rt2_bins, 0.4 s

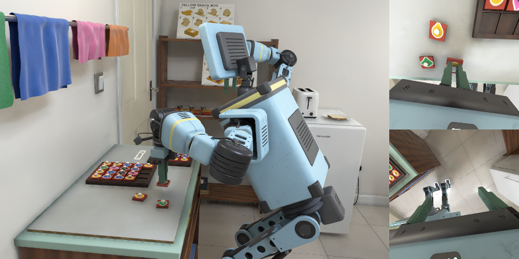R 310 -300 1133, 0 0 -100, 0 -100 0, 110. L 269 447 928, 0 0 -100, 19 -98 0, 11. Base. Camera -266 1342 1392, 41 -87 -27, -90 -43 3

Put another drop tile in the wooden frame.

0 128 128 128 128 128 128 0 194 77 131 129 127 143 254 128 128 128
